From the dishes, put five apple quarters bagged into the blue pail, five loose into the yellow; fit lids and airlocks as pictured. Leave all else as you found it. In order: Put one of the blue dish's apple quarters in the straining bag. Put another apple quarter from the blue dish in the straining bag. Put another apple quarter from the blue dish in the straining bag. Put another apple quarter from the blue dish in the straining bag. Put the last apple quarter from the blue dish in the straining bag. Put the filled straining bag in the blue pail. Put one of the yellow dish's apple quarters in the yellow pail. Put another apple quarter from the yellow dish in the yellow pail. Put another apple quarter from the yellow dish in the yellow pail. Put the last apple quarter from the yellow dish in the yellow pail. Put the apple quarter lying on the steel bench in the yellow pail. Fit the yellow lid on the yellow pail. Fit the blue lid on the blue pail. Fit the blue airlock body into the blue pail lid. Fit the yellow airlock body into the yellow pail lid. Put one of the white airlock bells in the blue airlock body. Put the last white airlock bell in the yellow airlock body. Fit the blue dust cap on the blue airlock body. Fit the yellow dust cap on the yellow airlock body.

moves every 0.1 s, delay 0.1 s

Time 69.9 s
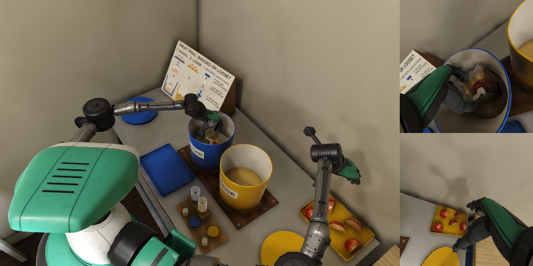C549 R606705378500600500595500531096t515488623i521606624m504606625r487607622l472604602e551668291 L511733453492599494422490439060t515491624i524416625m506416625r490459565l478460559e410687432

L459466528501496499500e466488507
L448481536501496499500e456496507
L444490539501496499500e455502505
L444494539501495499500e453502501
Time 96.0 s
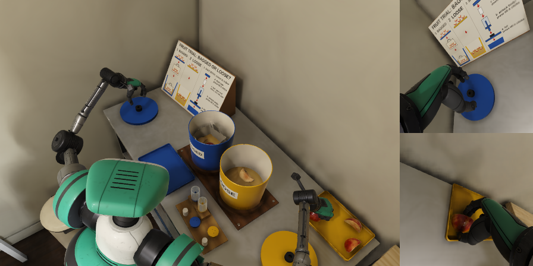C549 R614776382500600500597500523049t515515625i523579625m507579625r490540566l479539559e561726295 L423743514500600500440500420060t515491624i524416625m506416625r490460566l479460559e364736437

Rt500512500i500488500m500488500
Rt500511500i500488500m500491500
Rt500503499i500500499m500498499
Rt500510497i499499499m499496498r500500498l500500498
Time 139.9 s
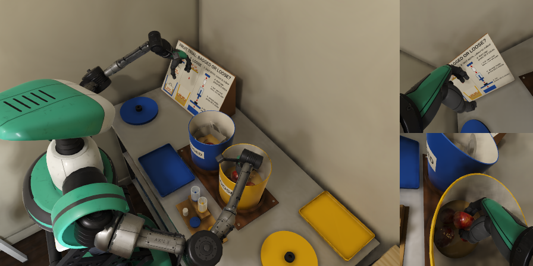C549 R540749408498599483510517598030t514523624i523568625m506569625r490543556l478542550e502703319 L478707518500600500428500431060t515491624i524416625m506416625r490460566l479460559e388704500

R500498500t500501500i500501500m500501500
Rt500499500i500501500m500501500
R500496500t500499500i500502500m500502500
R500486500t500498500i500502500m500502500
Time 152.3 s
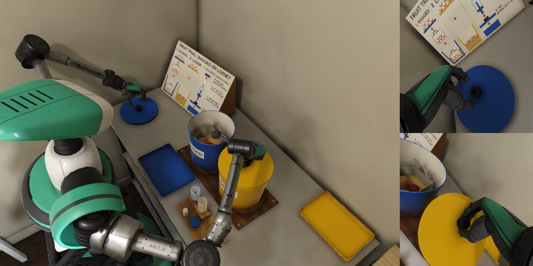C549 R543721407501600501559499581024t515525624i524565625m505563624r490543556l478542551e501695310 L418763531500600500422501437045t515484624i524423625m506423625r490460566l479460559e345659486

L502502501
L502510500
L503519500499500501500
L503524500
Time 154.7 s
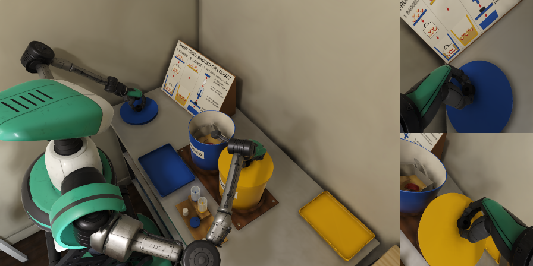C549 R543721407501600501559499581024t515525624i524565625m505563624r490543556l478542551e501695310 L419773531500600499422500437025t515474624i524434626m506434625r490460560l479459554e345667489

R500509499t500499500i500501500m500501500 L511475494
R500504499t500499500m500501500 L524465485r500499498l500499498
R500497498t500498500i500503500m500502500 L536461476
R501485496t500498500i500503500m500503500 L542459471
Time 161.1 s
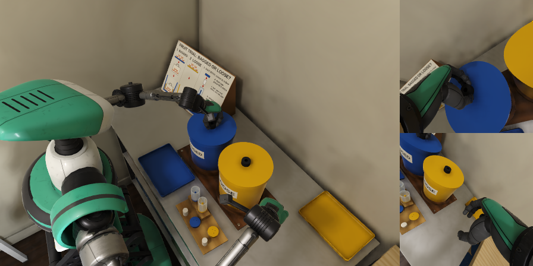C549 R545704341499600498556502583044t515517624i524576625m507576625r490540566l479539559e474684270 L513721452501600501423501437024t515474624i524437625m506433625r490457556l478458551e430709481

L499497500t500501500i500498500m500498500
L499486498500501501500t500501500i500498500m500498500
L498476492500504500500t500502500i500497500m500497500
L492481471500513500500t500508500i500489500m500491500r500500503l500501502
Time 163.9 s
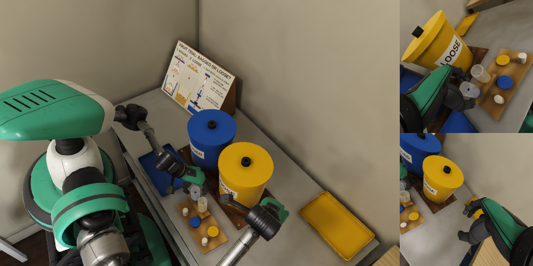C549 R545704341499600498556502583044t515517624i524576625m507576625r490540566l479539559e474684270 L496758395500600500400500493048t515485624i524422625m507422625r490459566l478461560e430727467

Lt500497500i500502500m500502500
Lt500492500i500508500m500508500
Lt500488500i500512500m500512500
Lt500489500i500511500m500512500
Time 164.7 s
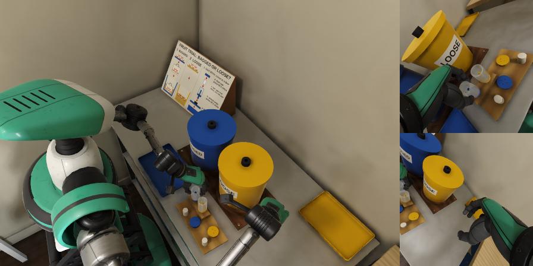C549 R545704341499600498556502583044t515517624i524576625m507576625r490540566l479539559e474684270 L496758395500600500400500493031t515476624i524430625m507430625r490459565l479461559e430727467

Lt501481495i499510498r500500497l501500497
Lt501481495i499512498m500511497r500500497l501500498
Lt501481495l501500498
Lt501487497i499509498m500507498r500500497l500500498
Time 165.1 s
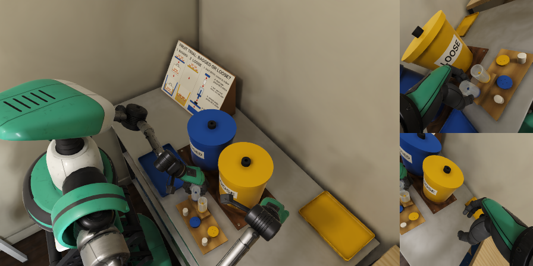C549 R545704341499600498556502583044t515517624i524576625m507576625r490540566l479539559e474684270 L496758395500600500400500493028t515474624i524431625m506432625r490459561l479460556e430728467

Li498508498l500500498
L500497500r500499497l500500498
L500485500r500499497l500499498
L501470502
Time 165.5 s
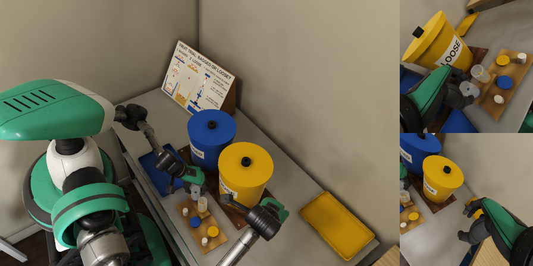C549 R545704341499600498556502583044t515517624i524576625m507576625r490540566l479539559e474684270 L496757395500600500400500493029t515475624i523431625m506432625r490459558l479460553e430727467

L502454508501499500500e512481503
L504443516501498500500r500499499l500499499e514476506
L506438521500498500500t501484496e513474507
L507439523500498500500t501482495i499509497m500508497l500499499e512474507
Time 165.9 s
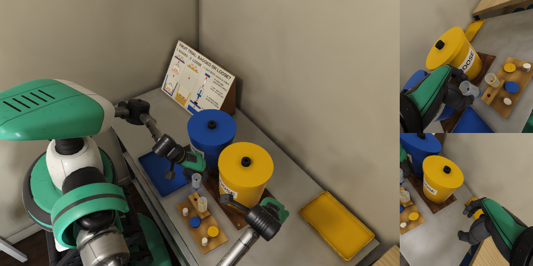C549 R545704341499600498556502583044t515517624i524576625m507576625r490540566l479539559e474684270 L498737400500600500400500491029t515475624i523431625m506432625r490458557l478459552e434721468

L508439526500498500500t501480494i499510497m500509497r499499499e511467510
L508442529t501479494i499511497e507453519
L510448537501498500500t501482495i499509498m500508497e498452525
L512455545500497500500t501485497i499508499m500507498e492465522
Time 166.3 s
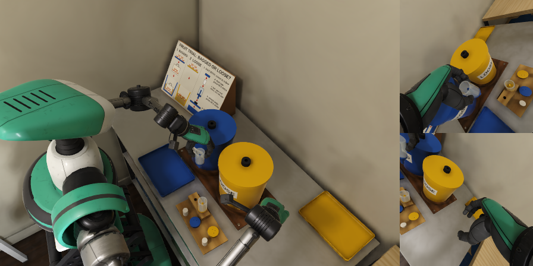C549 R545704341499600498556502583044t515517624i524576625m507576625r490540566l479539559e474684270 L501712411500600500401500489028t515475624i524431625m506432625r490457556l478458551e438706473

L514466553t501486497m500506498
L516476559500498500500t501485496i499508498m500507498
L518481561500498500500t502482495i499509497m500508497
L516486558500498500500t502480494i498510497m500509497
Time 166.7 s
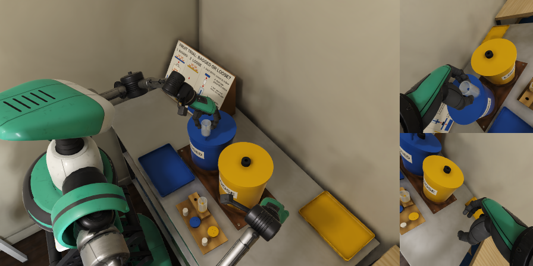C549 R545704341499600498556502583044t515517624i524576625m507576625r490540566l479539559e474684270 L507699434500600500401500486029t514475624i524431625m506432625r489457556l478458551e433696482

L512493545t502479494i498511497
L508499531501498499500
L504501515
Lt502483496i499509498m500508498
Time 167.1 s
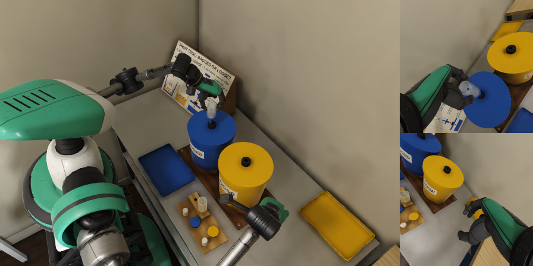C549 R545704341499600498556502583044t515517624i524576625m507576625r490540566l479539559e474684270 L511696451500600500401500484028t514475624i523431625m506432625r489457556l478458551e428695487

L500500500t501486497i499508498m500506498
hold
L500501500
L501503501
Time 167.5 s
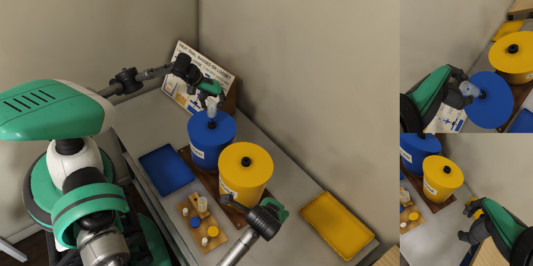C549 R545704341499600498556502583044t515517624i524576625m507576625r490540566l479539559e474684270 L511696451501600500401501484029t514475624i524431625m506432625r489457556l478458551e428695487

L502506503
L502507503
L502506502
L501505502
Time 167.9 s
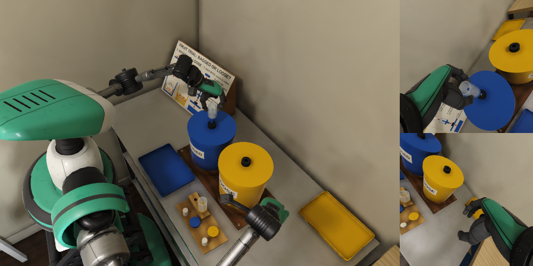C549 R545704341499600498556502583044t515517624i524576625m507576625r490540566l479539559e474684270 L512699452500600500401501484029t514475624i524431625m506432625r489457556l478458551e427696488

L501504502
L500504501
L500504500
hold
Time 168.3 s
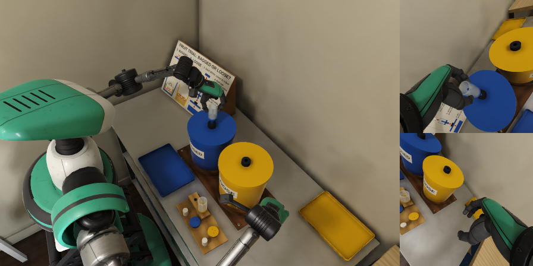C549 R545704341499600498556502583044t515517624i524576625m507576625r490540566l479539559e474684270 L513701453500600500401501484029t514475624i524431625m506432625r489457556l478458551e427697488

hold
hold
L500501500
L500503500
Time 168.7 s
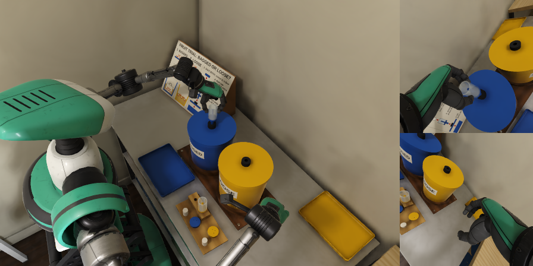C549 R545704341499600498556502583044t515517624i524576625m507576625r490540566l479539559e474684270 L513701453500600500401501484029t514475624i524431625m506432625r489457556l478458551e426697488

L500504500
L500505500
L499505500
L499505500500501500500
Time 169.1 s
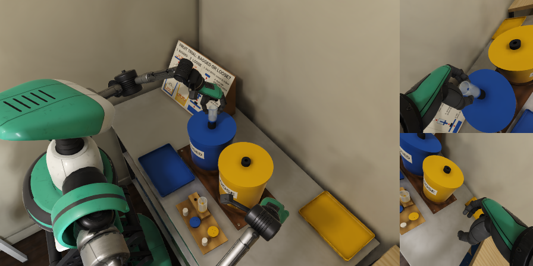C549 R545704341499600498556502583044t515517624i524576625m507576625r490540566l479539559e474684270 L513703453500600500401500484029t514475624i524431625m506432625r489457556l478458551e426698488

L500503500
L500501500
hold
hold
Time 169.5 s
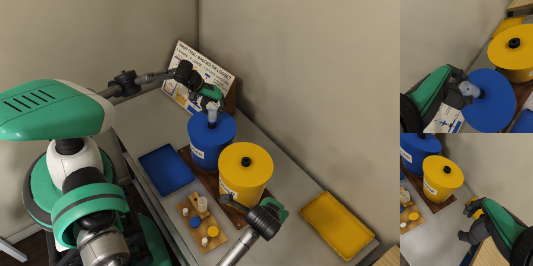C549 R545704341499600498556502583044t515517624i524576625m507576625r490540566l479539559e474684270 L513704453500600500401500484029t514475624i524431625m506432625r489457556l478458551e425699488

L500501500
L500504500
L500507500
L500509500t502483495i499508498m500507497
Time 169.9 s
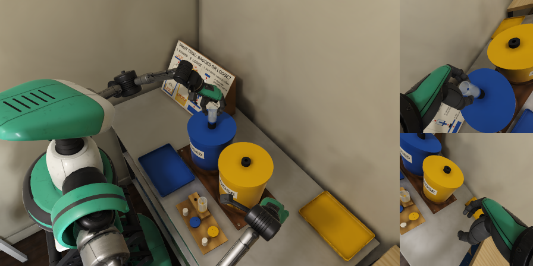C549 R545704341499600498556502583044t515517624i524576625m507576625r490540566l479539559e474684270 L512705453501600500401501484029t514476624i524431625m506432625r489457556l478458551e425699488

L500510501t503480495i499509498m500508498
L501511501t503478494i499511498m500509498
L501512501t503479494
Li498511497m500509497
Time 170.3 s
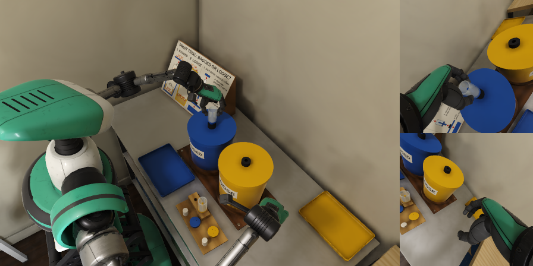C549 R545704341499600498556502583044t515517624i524576625m507576625r490540566l479539559e474684270 L512705453502600500401502484028t514475624i524432625m506433625r489457556l478458551e425700488

Li498510498
L501511500
hold
hold
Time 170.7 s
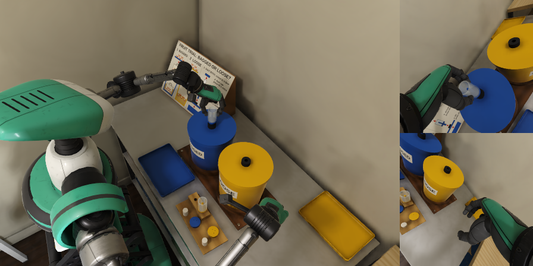C549 R545704341499600498556502583044t515517624i524576625m507576625r490540566l479539559e474684270 L512705453502600500401502484028t514475624i524432625m506433624r489457556l478458551e425700488

L501502501500500501500t501489498i499505499m500505499
L501503501499500502500t500501500i500501500m500501500
L501502501i500499500m500499500
L500497501t500501500i500498500m500498500
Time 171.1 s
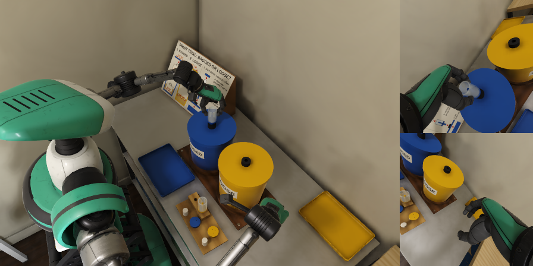C549 R545704341499600498556502583044t515517624i524576625m507576625r490540566l479539559e474684270 L513706453500600500401500484030t514477624i524431625m506433625r489457556l478458551e425700488

L500482500t500501500i500497500m500497500
L499471495t500502500i500497500m500497500
L497479474500501500500t501507500i500493500m500492500r500501504l500501503
L494496451501502500500
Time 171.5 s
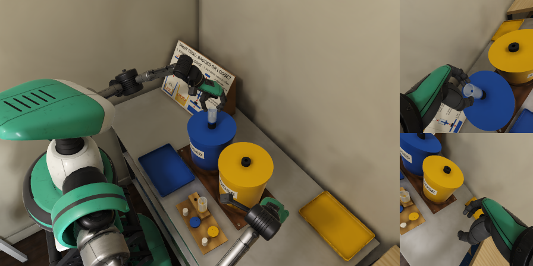C549 R545704341499600498556502583044t515517624i524576625m507576625r490540566l479539559e474684270 L512698451500600499401500484035t514479624i524428625m506429625r489457556l478458551e427697487

L492510438501503500500t501505500i500495500m500494500r500502507l501502506
L491517435500504501500l501501503
L491521436499504501500m500499501r500500504l500500503
L491523437499504501500r500500502l500500502e519507476
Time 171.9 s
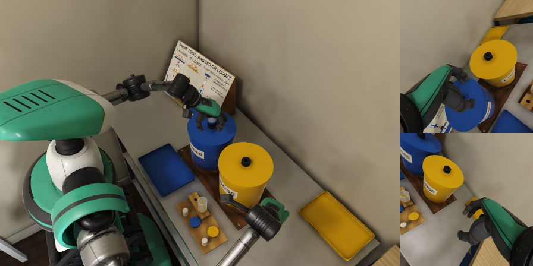C549 R545704341499600498556502583044t515517624i524576625m507576625r490540566l479539559e474684270 L509703426499600500401499489047t515485624i524422625m506422625r490459563l478460556e435698480

L491530441500504500500r500500502
L492538445500504500500
L493547452499504501500r500500502l501500501e508510485
L493553460499504501500e504510489
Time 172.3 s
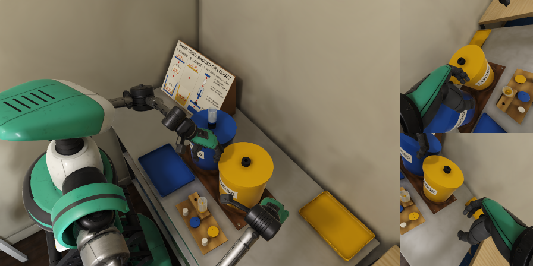C549 R545704341499600498556502583044t515517624i524576625m507576625r490540566l479539559e474684270 L506717401499600500400499495048t515485624i524422625m506422626r490459565l478460558e443702469

L494556466499504500500e501518488
L494555468499504500500l500501501e500524485
L495546474e500520486
L497533482500502500500
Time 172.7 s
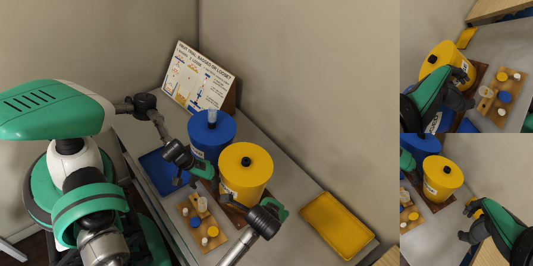C549 R545704341499600498556502583044t515517624i524576625m507576625r490540566l479539559e474684270 L504740387498600500400498500048t515485624i524422625m506422626r490459566l478461559e444709464

L498517491
L499506497
hold
hold
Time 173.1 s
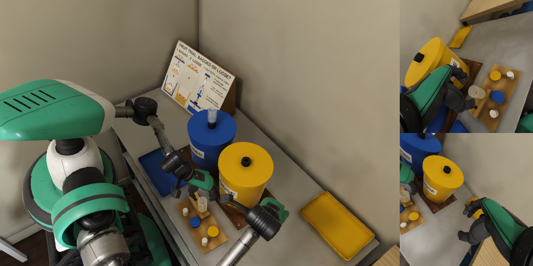C549 R545704341499600498556502583044t515517624i524576625m507576625r490540566l479539559e474684270 L503746383498600500400498502048t515485624i524422625m506422626r490459566l478461560e444713461

L500511500500500499500
L500523500
L499529500500500499500
L499525500
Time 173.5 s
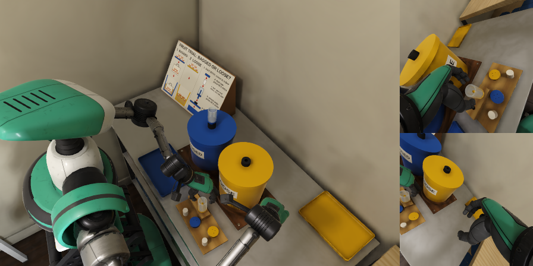C549 R545704341499600498556502583044t515517624i524576625m507576625r490540566l479539559e474684270 L503752383499600500400499502048t515485624i524422625m506422626r490459566l478461560e443715461

L500515500500500499500
L500505500
hold
hold
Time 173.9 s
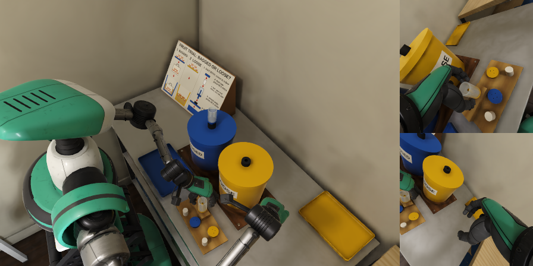C549 R545704341499600498556502583044t515517624i524576625m507576625r490540566l479539559e474684270 L503758383500600500400500502048t515485624i524422625m506422626r490459566l478461560e441718461

Lt500497501i500503500m500503500
Lt500491501i500508500m500509500
Lt500488500i500512500m500512500
Lt500488500i500512500m500512500
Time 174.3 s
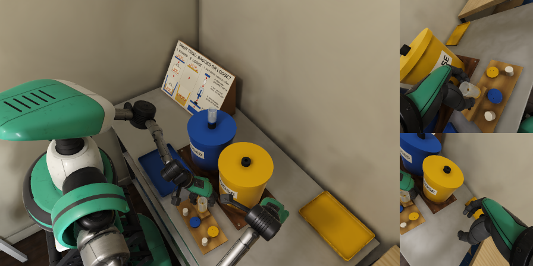C549 R545704341499600498556502583044t515517624i524576625m507576625r490540566l479539559e474684270 L503758383500600500400500502038t515480625i524427625m506427626r490459566l478461560e441718461

Lt500495500i500505500m500506500
Lt501495498i499502499m500502498
Lt501485496i499505498m500505497r500500497l501499498
Lt502477493i498509497m500509496
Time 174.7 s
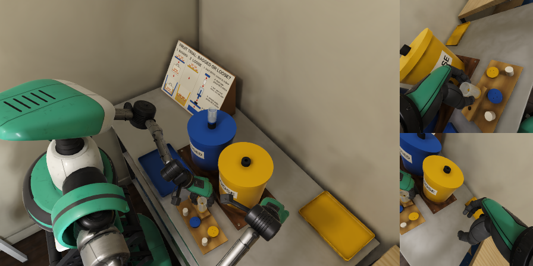C549 R545704341499600498556502583044t515517624i524576625m507576625r490540566l479539559e474684270 L503758383500600500400500502030t515477625i524432626m506432626r490459566l478461560e441718461

Lt502476493i499511497m500511496l501499497
Li499512497m500512496r500500497l501500497
hold
Li498512497r500500497l500500498
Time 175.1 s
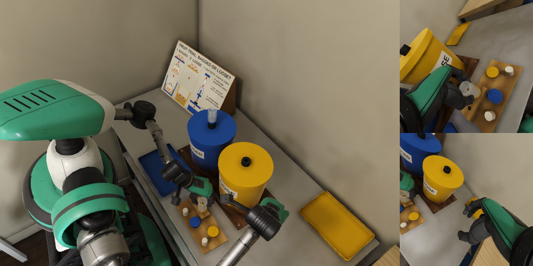C549 R545704341499600498556502583044t515517624i524576625m507576625r490540566l479539559e474684270 L503758383500600500400500502028t515475624i524432625m506433625r490459562l479460556e441718461

Lr500500497l500500498
L500498500
L500487500r500499497l500499498
L501472501e506487502
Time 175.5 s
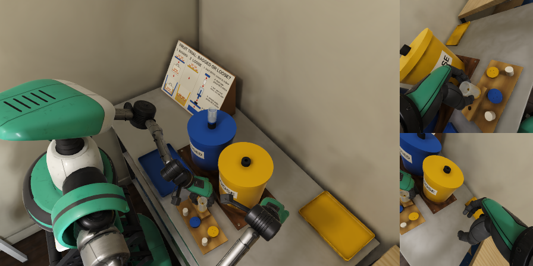C549 R545704341499600498556502583044t515517624i524576625m507576625r490540566l479539559e474684270 L503757383500600500400500501028t515475624i524432625m507433625r490460559l479460554e441718461

L505456503e509479502
L509446505500501500500m499511496r500499498l500499498e511475501
L512440507500502500500e511473500
L513440508500502500500e511472498
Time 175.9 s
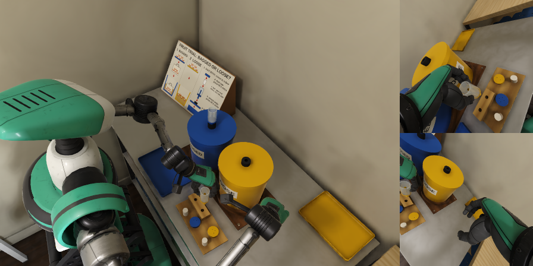C549 R545704341499600498556502583044t515517624i524576625m507576625r490540566l479539559e474684270 L506738385500600500400500502028t515475624i524432625m506433625r490458557l478459552e444710461

L514439508500502500500
L515440509500502500500
L520442512500502500500
L526447515500502500500
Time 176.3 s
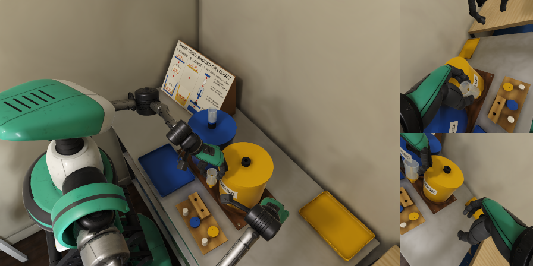C549 R545704341499600498556502583044t515517624i524576625m507576625r490540566l479539559e474684270 L512713388500600499400500506028t515475624i524432625m506433625r490458556l478458551e449698460

L536458521500502500500
L544470526500502499500
L550482529500502499500
L549491529e504483490
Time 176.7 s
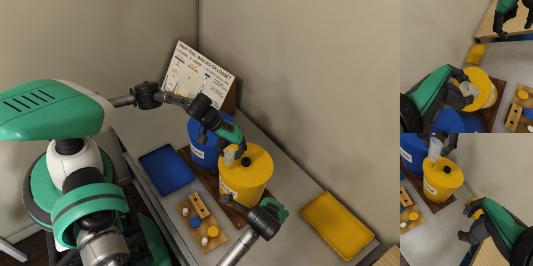C549 R545704341499600498556502583044t515517624i524576625m507576625r490540566l479539559e474684270 L528697398500600499400500509028t515475624i524432625m506433625r490458556l478458551e452688457

L538500523501501499500
L525505516e501493496
L513505508e500498499
Le500499501
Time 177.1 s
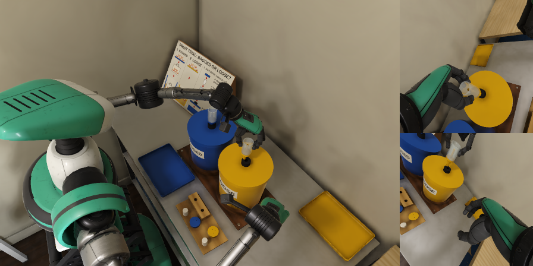C549 R545704341499600498556502583044t515517624i524576625m507576625r490540566l479539559e474684270 L542696406499600500401499510028t515475624i524432625m506433625r490458556l478458551e453682453

hold
hold
L500502497
L500505496e499499501
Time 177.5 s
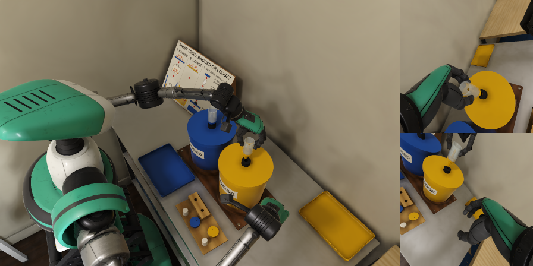C549 R545704341499600498556502583044t515517624i524576625m507576625r490540566l479539559e474684270 L542697407500600500401500510028t515475624i524432625m506433625r490458556l478458551e453682453

L500506497e499497502
L501504500e498497503
L501504501e499500502
L501505502499500500500e499501503
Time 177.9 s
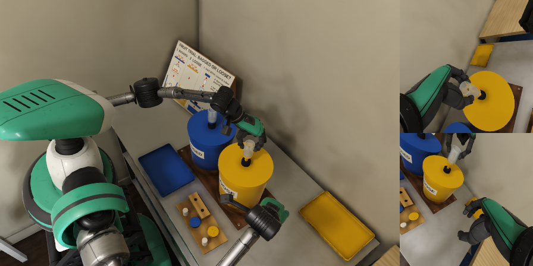C549 R545704341499600498556502583044t515517624i524576625m507576625r490540566l479539559e474684270 L543699405500600500401500510028t515475624i524432625m506433625r490458556l478458551e453681454

L501505502
L500503501
L500502500t501477494r500499499
hold
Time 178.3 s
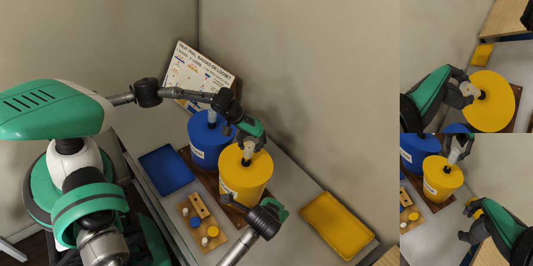C549 R545704341499600498556502583044t515517624i524576625m507576625r490540566l479539559e474684270 L543701406500600499401500510028t515475624i524432625m506433625r490458556l478458551e453682454

hold
hold
L499501500
L499502501
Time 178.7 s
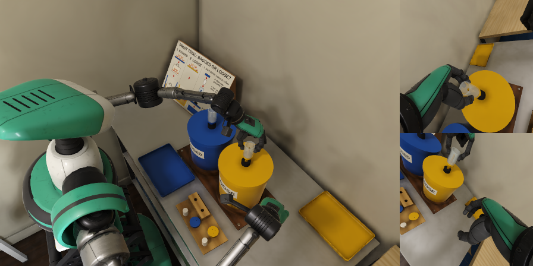C549 R545704341499600498556502583044t515517624i524576625m507576625r490540566l479539559e474684270 L543701406500600500401500510028t515475624i524432625m506433625r490457556l478458551e453682454

L500504501500500501500
L500505501
L500505500499500501500
L500504501499500501500
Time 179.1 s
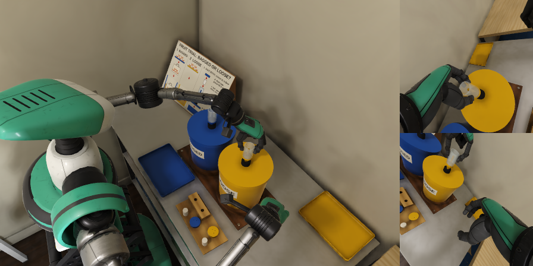C549 R545704341499600498556502583044t515517624i524576625m507576625r490540566l479539559e474684270 L543703406499600499401499510028t515475624i524432625m506433625r490457556l478458551e453683454

L500503501
hold
hold
hold
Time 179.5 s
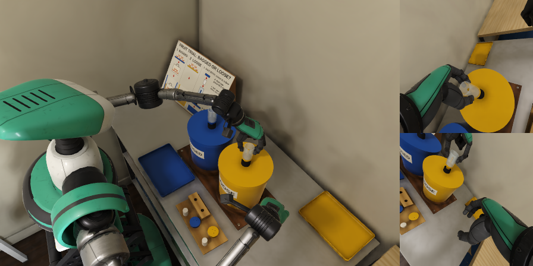C549 R545704341499600498556502583044t515517624i524576625m507576625r490540566l479539559e474684270 L543704406498600499401498510028t515475624i524432625m506433625r490457556l478458551e452683455

L500501500
L500504500
L499506500
L500508500
